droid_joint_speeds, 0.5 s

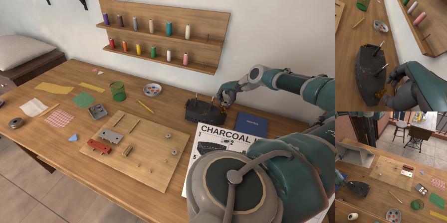R joints 83 129 -105 84 116 -37 -31, 147 -712 146, -1 1 -100, 89 -46 -2, 25, tips 15 27 124, 24 67 125, 6 67 125, -10 41 66, -21 39 59. Torso joints 734. Base. Head -60 45. Camera 90 -77 658, 36 -61 -71, -86 -51 0

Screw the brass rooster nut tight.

[0.60, -0.49, -0.15, -1.07, 0.35, -1.48, -2.05, 0.74, 0.000, 0.000, 0.000, 0.000, 0.000, 0.000, 0.000, 0.000, 0.000, 0.000, 0.000, 0.000, 0.000, 0.000, 0.000, 0.000, 0.000, 0.000, 0.000, 0.00, 0.00]
